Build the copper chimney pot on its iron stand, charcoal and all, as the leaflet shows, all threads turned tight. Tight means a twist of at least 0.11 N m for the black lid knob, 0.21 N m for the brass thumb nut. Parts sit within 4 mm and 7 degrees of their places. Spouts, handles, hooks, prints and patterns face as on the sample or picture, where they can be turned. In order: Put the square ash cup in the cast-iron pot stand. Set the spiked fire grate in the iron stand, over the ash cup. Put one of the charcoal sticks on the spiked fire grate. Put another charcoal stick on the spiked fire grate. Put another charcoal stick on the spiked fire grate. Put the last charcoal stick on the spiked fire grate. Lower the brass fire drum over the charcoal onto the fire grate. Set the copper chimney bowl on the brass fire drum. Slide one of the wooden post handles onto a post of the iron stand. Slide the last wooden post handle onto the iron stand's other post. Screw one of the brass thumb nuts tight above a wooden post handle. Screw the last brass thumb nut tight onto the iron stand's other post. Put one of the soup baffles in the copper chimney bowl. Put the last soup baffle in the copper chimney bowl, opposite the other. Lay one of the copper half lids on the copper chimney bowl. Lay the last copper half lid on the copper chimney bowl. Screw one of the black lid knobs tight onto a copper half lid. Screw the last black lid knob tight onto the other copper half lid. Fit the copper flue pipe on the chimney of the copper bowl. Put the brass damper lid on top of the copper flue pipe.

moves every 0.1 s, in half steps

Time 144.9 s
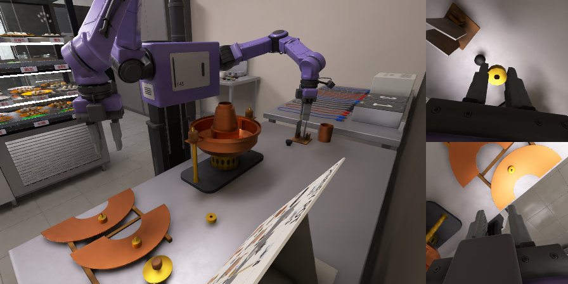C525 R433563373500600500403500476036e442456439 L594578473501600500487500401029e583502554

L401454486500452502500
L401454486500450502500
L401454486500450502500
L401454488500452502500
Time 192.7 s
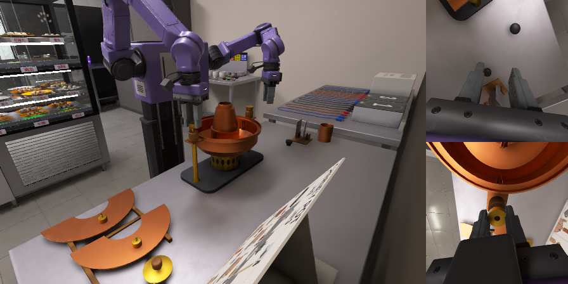C525 R483562410501600502590500456027e427458449 L559564486500600500492500600040e568494569

R500498500510500495500
R500498500510500495500
R500498500510500495500
R500502500508500495500
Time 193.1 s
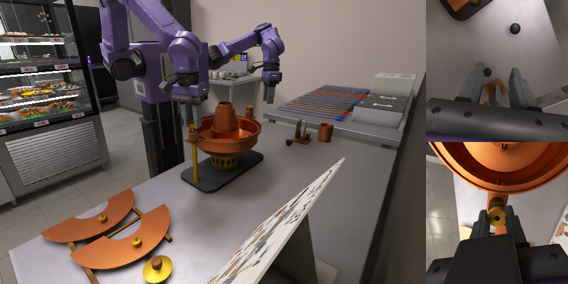C525 R483562410504600507590500456027e425459446 L559564486500600500492500600040e568494569

R500502500506500498500
R500506500504500498500
R500506500
R500508502
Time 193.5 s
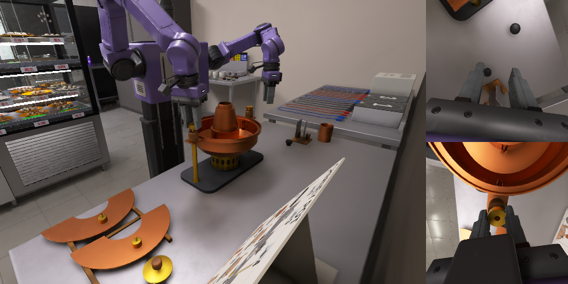C525 R483563410505599509590500456027e424459444 L559564486500600500492500600040e568494569

R498508502
R498506500
R500504500
hold
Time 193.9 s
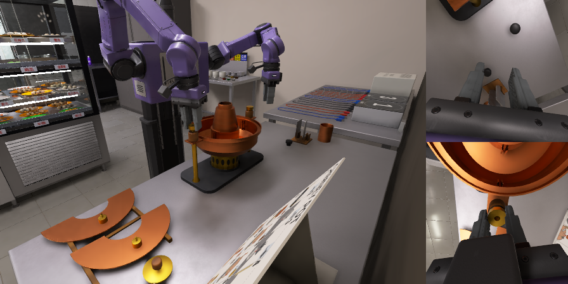C525 R483564410505599509590499456027e424460444 L559564486500600500492500600040e568494569

hold
hold
R500502500500500500513
hold
hold
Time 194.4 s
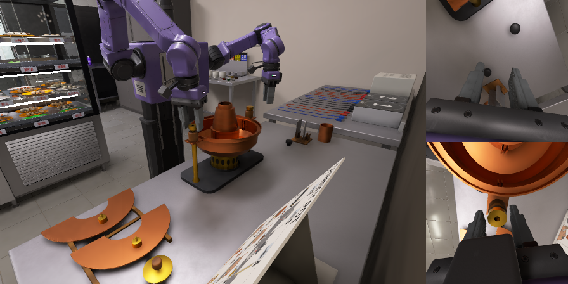C525 R483564410505599509590500456040e424460444 L559564486500600500492500600040e568494569

hold
hold
R500498500494500502500
R500498498488500505500
R500498498485500507500
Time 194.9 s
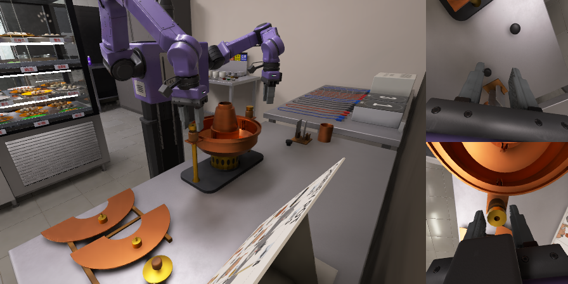C525 R483564410504600506590499456040e425459445 L559564486500600500492500600040e568494569

R498498500485500509500
R498498500
hold
hold
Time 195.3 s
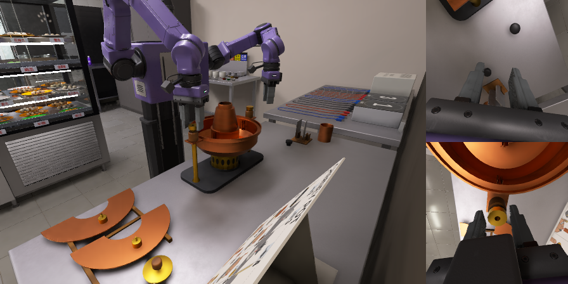C525 R483564410500600500590500456040e428458449 L559564486500600500492500600040e568494569

hold
R500500500498500500477
hold
hold
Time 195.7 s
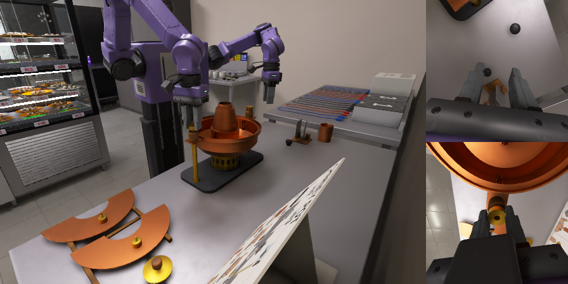C525 R482564410500600500590500456027e428458449 L559564486500600500492500600040e568494569

hold
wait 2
R500500502500514500500
R500500502500530500500
R500500502500560500500
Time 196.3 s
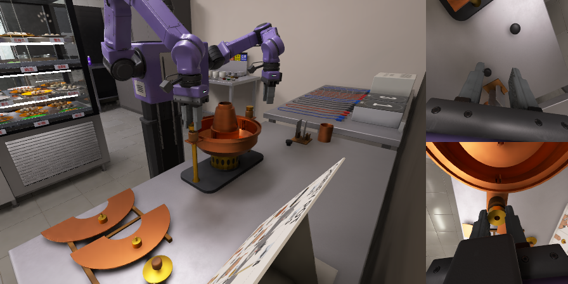C525 R482564410500600500585500447027e429458450 L559564486500600500492500600040e568494569

R500500502500584500500e533498537
R500500502500602500500
R500500502500610500500
R502500500500612500500
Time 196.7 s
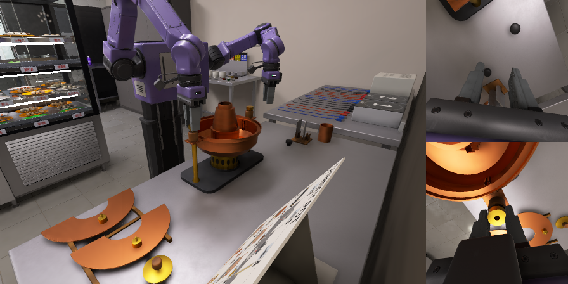C525 R482564410500600500544500410027e434458456 L559564486500600500492500600040e568494568

R502500500500612500500
R502500500500612500500e526504528
R502500500500608500500e513502513
R502500500500590500500
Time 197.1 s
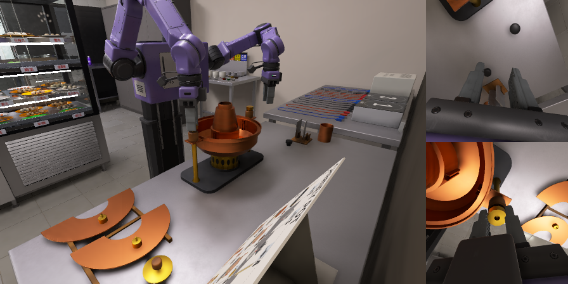C525 R482564410500600500484500401027e439458461 L559564486500600500492500600040e568494569

R502500498500564500500
R502500498500526500500
R502500498500488500513
R502500498500438500500
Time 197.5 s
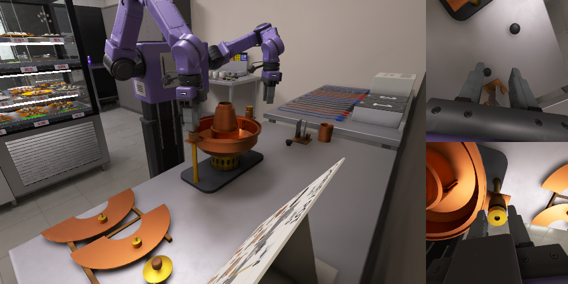C525 R483564410500600500471500404040e440459462 L559564487500600500492500600040e568494569

R500500498500394500500
R500500500500366500500
R498500500500356498500
R500500500500354498500
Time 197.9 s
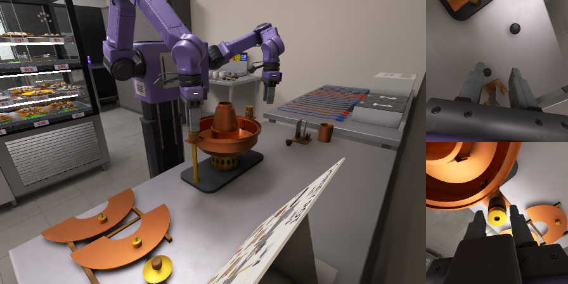C525 R482564410500600500541500409040e433458454 L559564486500600500492500600040e568494569

R500500500500352500500
R500500500500352500500
R500500500500352500500
R500500500500354500500
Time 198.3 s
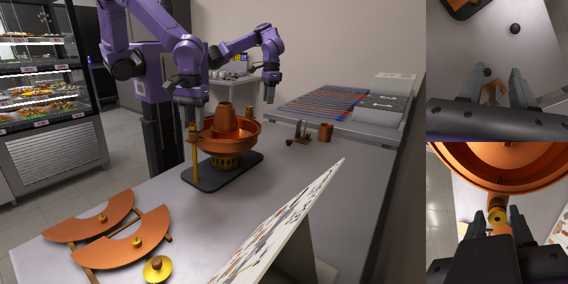C525 R483564410500600500595501469040e424460444 L559564486500600500492500600040e568494569

R500500498500354498500e451526442
R500500498500354498500
R500500500500352498500
R500500500500352500500
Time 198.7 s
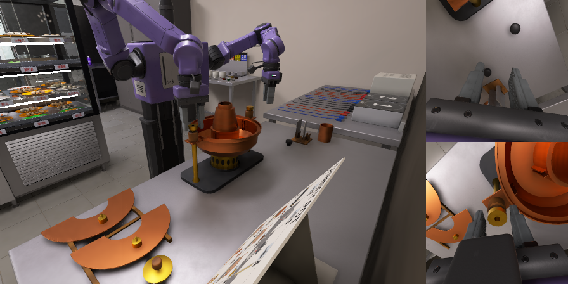C525 R483564410500600500587500549040e416464434 L559564486500600500492500600040e568494569

R500500500498358500500
R500500498500386500500
R500498500500422498477
R500498500500470500500
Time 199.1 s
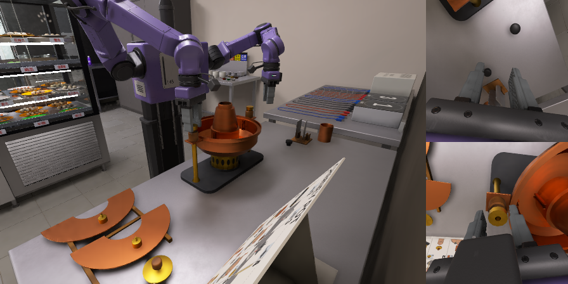C525 R483564410500600500543500590028e410471426 L559564486500600500492500600040e568494569

R500500502500512500500
R498500500500562500500
R498500500500604500500
R498500500500630500500
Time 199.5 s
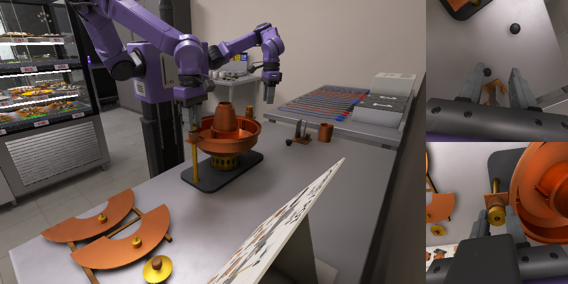C525 R483564410500600500571500571028e411469429 L559564486500600500492500600040e568494569

R498500500500642500500
R498500500500646502500
R498500500500646502500
R500500498500646502500
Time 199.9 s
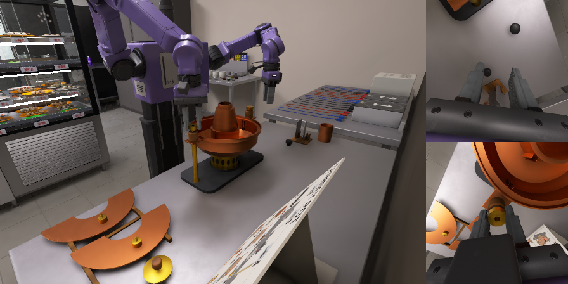C525 R483564410500600500600500497027e418462438 L559564486500600500492500600040e568494568

R500500498500646502500
R500500498500646502500
R500500498500646502500
R500500498500644502500
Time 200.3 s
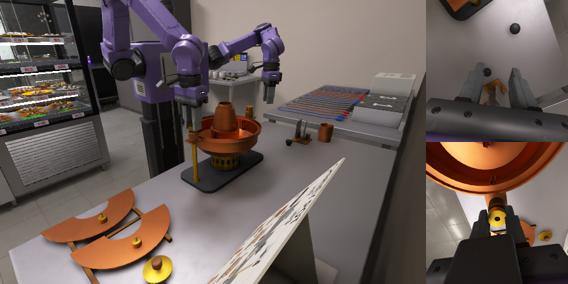C525 R483564410501600500566500425027e427459447 L559564486500600500492500600040e568494568

R498500498500644502500
R498500498500644502500e558498565
R498500498500640502500
R500500498500614502500
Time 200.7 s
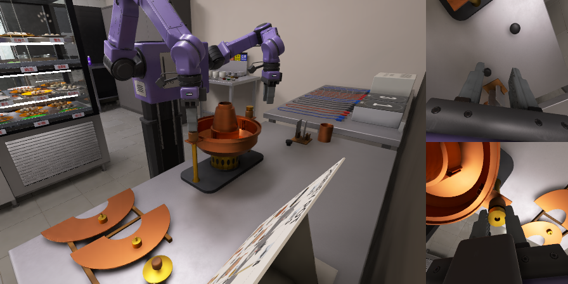C525 R483564410501600500492500400027e436458457 L559564486500600500492500600040e568494569

R500500498500580502500
R500500498500544502500
hold
hold
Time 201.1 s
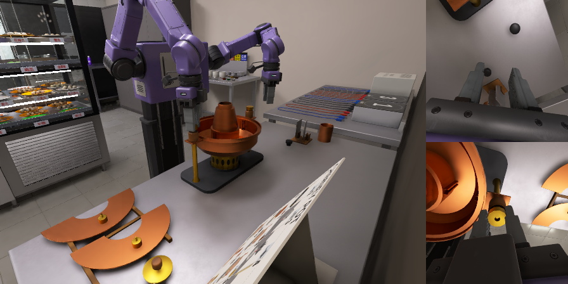C525 R483564410500600500466500406027e440459461 L559564487500600500492500600040e568494569

hold
hold
R500500498500486500500
R500500498500466500513
R500500500500428500500
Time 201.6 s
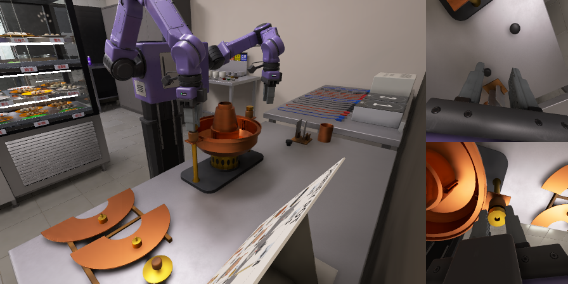C525 R483564410500600500470500404034e439458461 L559564487500600500492500600040e568494569

R498500500500392500500
R498500500500366500500
R498500500500356500500e451500446
R500500500500352500500
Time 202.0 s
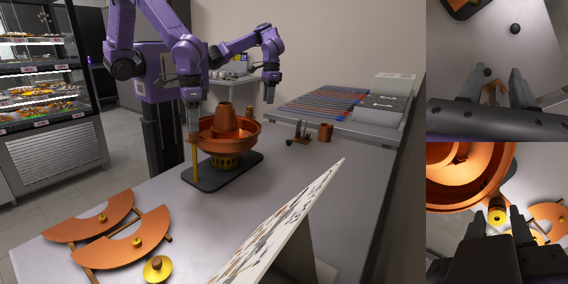C525 R482564410500600501535500406040e432458453 L559564486500600500492500600040e568494569

R500500500498352500500
R502500500498352500500
R500500500500354500500
R500500500500354500500
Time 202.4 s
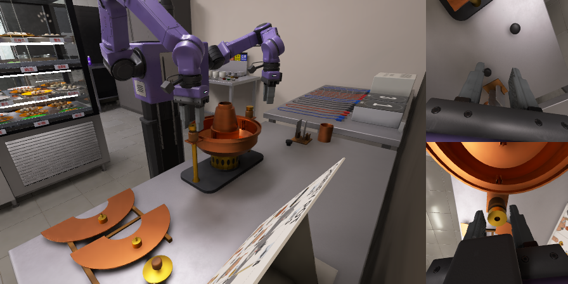C525 R483564410500600500593500463040e424460444 L559564486500600500492500600040e568494569

R500498500500354498500
R500500500500352498500
R500500500500352500500
R500500500500352500500
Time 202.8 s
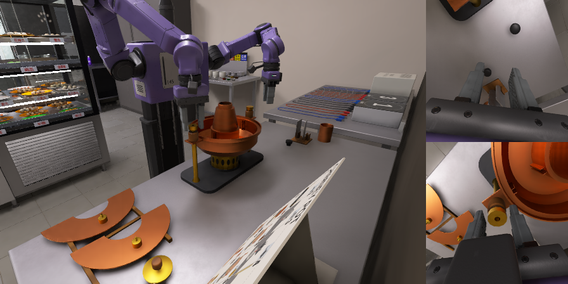C525 R482564410500600500590500543040e415465433 L559564486500600500492500600040e568494569

R500498498500360500500
R500498498500386500500
R500500498500422500477
R500500500500470500500
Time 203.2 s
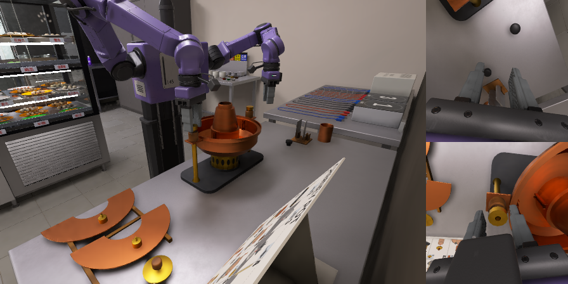C525 R483564410500600500542500591039e409472425 L559564486500600500492500600040e568494569

R500500500500512500500
R498500500500562500500
R498500500500604500500
R498500500500630500500
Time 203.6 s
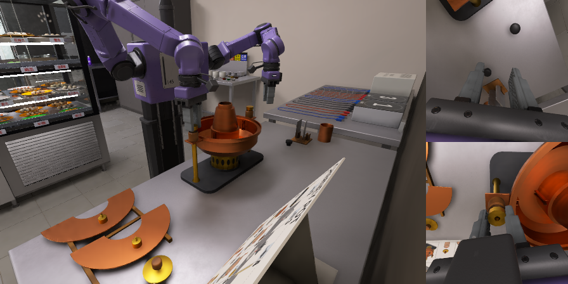C525 R483564410500600500560500580027e411469428 L559564486500600500492500600040e568494569

R498500500500642500500
R498500500500646500500
R498500500500646500500e554460568
R498500500500646500500
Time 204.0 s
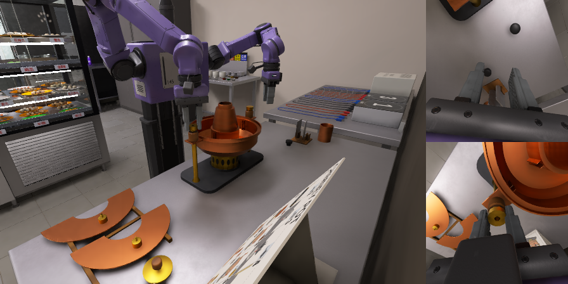C525 R483564410500600500599500512027e418463437 L559564486500600500492500600040e568494568

R500500500500646500500
R500500500500646502500
R500500500500646502500
R500500500500646502500
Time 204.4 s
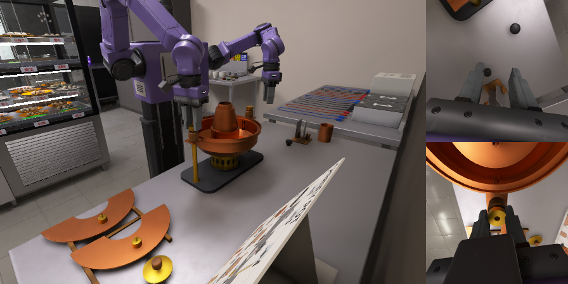C525 R483564410500600500576500436027e427459447 L559564486500600500492500600040e568494568

R500500500500646500500
R500500500500646500500
R500500500500640500500
R500500500500614502500
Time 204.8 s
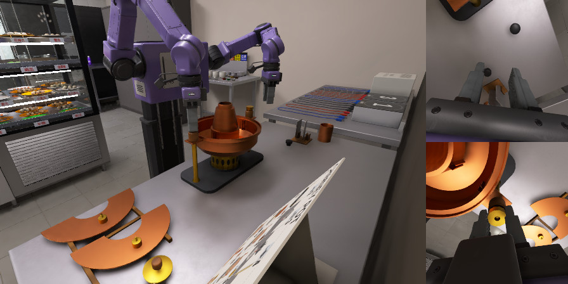C525 R482564410501600500505500400027e435458457 L559564486500600500492500600040e568494568

R500500498500578500500e533506533
R500500498500530500500
R500500498500488500513
R500500498500438500500
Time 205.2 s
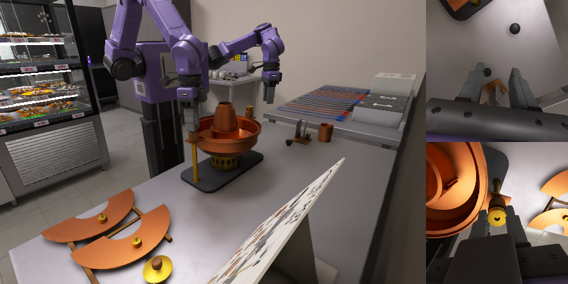C525 R483564410500600500476500403041e439458460 L559564487500600500492500600040e568494569

R500500500500396500500
R498500500500368500500
R500500500500356500500
R500500500500352500500
